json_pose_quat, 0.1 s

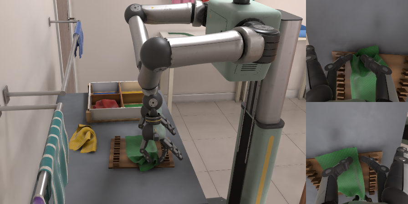R 371 -41 37, -4 1 -100, -99 10 5, 18, tips 0 -19 145, 23 96 135, 0 16 146, -23 97 134. L 388 156 38, -3 25 -97, 99 -11 -6, 19, tips 0 19 145, 23 -100 132, 0 -18 147, -23 -99 132. Base. Camera 572 1188 800, -15 -89 -44, -99 15 3
{"right": {"position": [0.371, -0.041, 0.037], "rotation": [0.013, 0.669, -0.743, -0.019], "gripper": 0.018, "thumb": [0.000, -0.019, 0.145], "index": [0.023, 0.096, 0.135], "middle": [0.000, 0.016, 0.146], "ring": [-0.023, 0.097, 0.134]}, "left": {"position": [0.388, 0.156, 0.038], "rotation": [0.103, -0.741, -0.660, -0.074], "gripper": 0.019, "thumb": [0.000, 0.019, 0.145], "index": [0.023, -0.100, 0.132], "middle": [0.000, -0.018, 0.147], "ring": [-0.023, -0.099, 0.132]}, "base": [0.000, 0.000, 0.000]}

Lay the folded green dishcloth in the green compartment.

{"right": {"position": [0.370, -0.041, 0.039], "gripper": 0.031, "thumb": [0.000, -0.025, 0.145], "index": [0.023, 0.100, 0.131], "middle": [0.000, 0.023, 0.147], "ring": [-0.023, 0.103, 0.129]}, "left": {"position": [0.386, 0.156, 0.039], "gripper": 0.031, "thumb": [0.000, 0.025, 0.145], "index": [0.023, -0.103, 0.129], "middle": [0.000, -0.023, 0.147], "ring": [-0.023, -0.103, 0.129]}}
